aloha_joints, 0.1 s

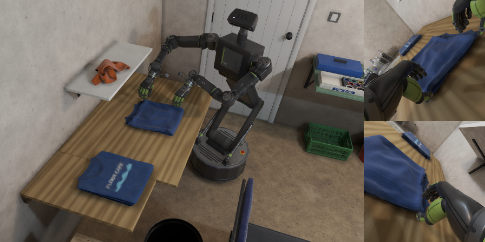R joints 60 64 -75 92 62 -31 16, 571 -330 62, 20 3 -98, 92 33 20, 45, tips 15 17 124, 21 76 125, 4 77 125, -12 77 122, -28 79 110. L joints 55 -8 -81 88 4 -101 86, 462 -132 64, 20 3 -98, -97 -11 -20, 44, tips 15 -17 124, 21 -77 125, 4 -77 125, -13 -77 122, -27 -80 109. Torso joints 412. Base. Camera 1676 1002 1327, -57 -51 -65, -71 70 7
[0.953, -0.133, -1.409, 1.534, 0.067, -1.771, 1.493, 0.46, 0.015, -0.017, 0.124, 0.021, -0.077, 0.125, 0.004, -0.077, 0.125, -0.013, -0.077, 0.122, -0.027, -0.080, 0.109, 1.054, 1.125, -1.312, 1.612, 1.085, -0.549, 0.283, 0.47, 0.015, 0.017, 0.124, 0.021, 0.076, 0.125, 0.004, 0.077, 0.125, -0.012, 0.077, 0.122, -0.028, 0.079, 0.110, 0.412, 0.000, 0.000, 0.000]

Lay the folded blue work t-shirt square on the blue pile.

[0.972, -0.120, -1.453, 1.521, 0.095, -1.743, 1.538, 0.33, 0.016, -0.025, 0.123, 0.021, -0.073, 0.125, 0.004, -0.075, 0.125, -0.013, -0.075, 0.122, -0.027, -0.077, 0.109, 1.041, 1.104, -1.316, 1.591, 1.066, -0.535, 0.293, 0.33, 0.015, 0.024, 0.124, 0.021, 0.072, 0.125, 0.004, 0.075, 0.125, -0.012, 0.074, 0.122, -0.028, 0.077, 0.110, 0.411, 0.000, 0.000, 0.000]
